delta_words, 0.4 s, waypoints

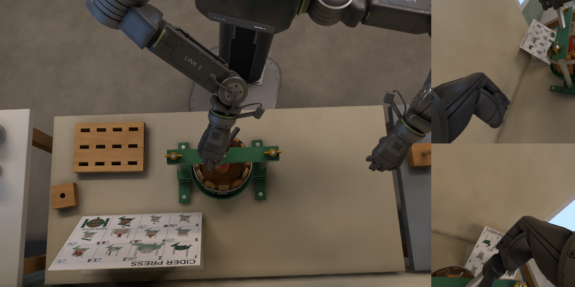R 4 904 143, -3 94 -33, -35 -32 -88, 0, tips 17 37 68, 15 38 103, 5 37 63, -8 34 55, -19 32 50. L 384 906 154, -5 99 -8, 55 10 83, 0, tips 18 -37 67, 15 -40 105, 5 -37 62, -8 -34 55, -19 -32 50. Base. Camera 2048, 0 98 21, 100 0 0

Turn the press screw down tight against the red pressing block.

R left 11 down 3 away 76 tipaway 0t500500500i500498499m500500500r500500500l500500500 L away 1t500500500i500500500m500500500r500500500l500500500 B500500500
